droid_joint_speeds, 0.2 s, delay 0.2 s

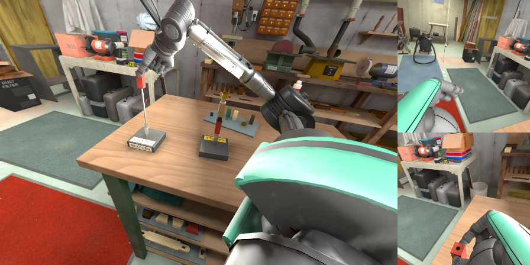R joints 92 76 -54 113 60 -84 102, 550 -357 1197, 55 35 -76, 53 -85 0, 7, tips 15 30 125, 15 61 126, 7 44 66, -10 42 59, -21 40 54. L joints 86 47 -42 134 55 -91 108, 448 54 1235, 38 -65 -66, -91 -38 -15, 96, tips 15 12 123, 21 -106 124, 4 -106 125, -13 -107 122, -28 -104 102. Torso joints 248. Base. Head -52 30. Camera 109 -71 1319, 47 -68 -56, -78 -62 10

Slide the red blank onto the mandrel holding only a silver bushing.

[-0.01, -0.03, -0.01, 0.01, -0.03, -0.01, 0.04, 1.00, 0.000, 0.000, 0.000, 0.000, 0.000, 0.000, 0.000, 0.000, 0.000, 0.000, 0.000, 0.000, 0.000, 0.000, 0.000, 0.00, 0.00, 0.00, 0.00, 0.00, 0.01, 0.00, 0.00, 0.000, 0.000, 0.000, 0.000, 0.000, 0.000, 0.000, 0.000, 0.000, 0.000, 0.000, 0.000, 0.000, 0.000, 0.000, 0.000, 0.000, 0.000, 0.00, 0.00, 0.00]
